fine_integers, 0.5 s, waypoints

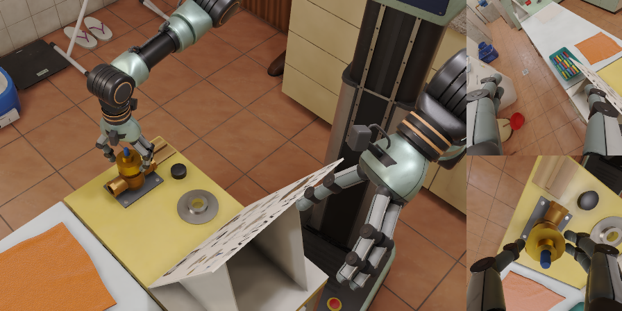R 436 -392 94, -1 0 -100, -38 92 0, 61, tips 0 -39 146, 12 39 147, -12 39 147. L 590 152 485, 70 -28 -66, -60 -72 -34, 126, tips 0 75 145, 12 -74 147, -12 -74 147. Base. Camera 938 245 1036, -53 -36 -77, -57 82 1
43618,-39183,9357,6143,-30749,-56,6098,0,-3932,14554,1151,3873,14659,-1152,3877,14667,59037,15230,48467,-25830,11537,-12786,12610,0,7515,14544,1151,-7408,14653,-1151,-7408,14653,0,0,0

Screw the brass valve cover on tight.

43750,-39029,9366,19083,-24968,-62,6090,0,-3933,14555,1152,3946,14659,-1151,3950,14672,59032,15224,48469,-25832,11540,-12774,12610,0,7516,14544,1151,-7410,14652,-1152,-7410,14652,-23,3,2
